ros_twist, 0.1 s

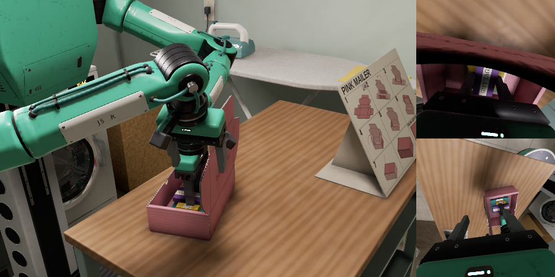R 631 -172 229, -7 31 -95, -99 -17 2, 80. L 531 -27 44, 0 0 -100, 17 -99 0, 48. Base. Camera 987 -801 633, -42 79 -44, 89 45 -5

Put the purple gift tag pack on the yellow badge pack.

right_twist: {linear: {x: 0.000, y: 0.000, z: 0.000}, angular: {x: 0.00, y: 0.00, z: 0.00}}
right_gripper: {position: 0.080}
left_twist: {linear: {x: -0.004, y: -0.002, z: 0.001}, angular: {x: 0.00, y: 0.00, z: 0.00}}
left_gripper: {position: 0.068}
cmd_vel: {linear: {x: 0.000, y: 0.000}, angular: {z: 0.00}}
